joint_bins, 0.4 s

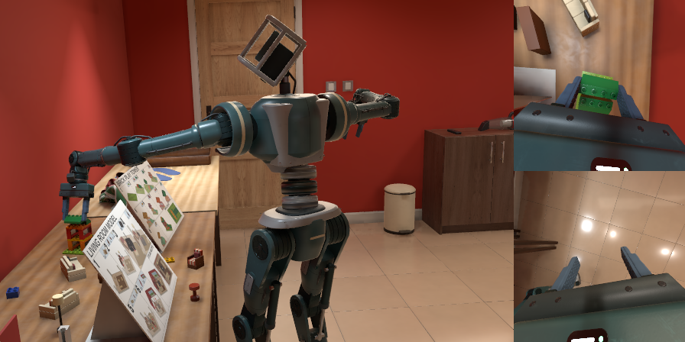R joints 53 92 -48 71 -83 76 -21, 407 -663 276, 35 0 -94, -1 -100 -1, 76. L joints 66 63 -73 48 -114 91 121, 419 652 131, -27 26 -93, 69 72 0, 63. Torso joints 461. Base. Camera -1413 1051 672, 82 -53 -22, -55 -84 -4

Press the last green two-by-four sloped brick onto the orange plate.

128 128 128 128 128 128 128 175 127 128 128 128 129 127 128 122 128 128 128 128
